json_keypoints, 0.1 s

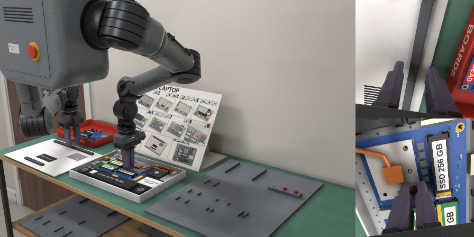R 326 77 34, -1 -1 -100, -100 -4 1, 10. L 345 433 42, 0 1 -100, 100 0 0, 32. Base. Camera -691 -1025 671, 73 62 -30, 64 -77 -2
{"right": {"points": [327.1, 78.0, 154.3, 341.6, 78.0, 34.2, 311.2, 76.7, 34.4]}, "left": {"points": [345.3, 432.0, 162.1, 370.9, 432.6, 42.0, 318.7, 432.6, 42.2]}, "base": [0.0, 0.0, 0.000]}

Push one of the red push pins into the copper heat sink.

{"right": {"points": [327.7, 77.2, 153.3, 350.4, 78.0, 33.3, 305.0, 76.6, 33.3]}, "left": {"points": [345.5, 432.4, 162.9, 371.1, 433.1, 42.8, 318.9, 433.0, 43.0]}, "base": [0.0, 0.1, 0.000]}
